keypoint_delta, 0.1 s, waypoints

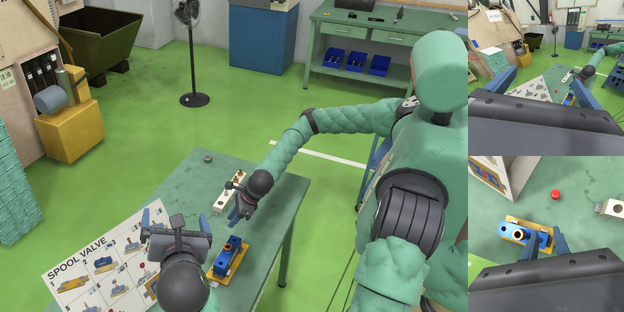R -4 1033 971, -49 87 -4, -6 1 100, 28. L -124 602 574, -20 19 96, 95 27 14, 110. Base. Camera 1169, 0 60 80, 100 -1 0

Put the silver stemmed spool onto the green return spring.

R500503530497500505501500505 L500500500
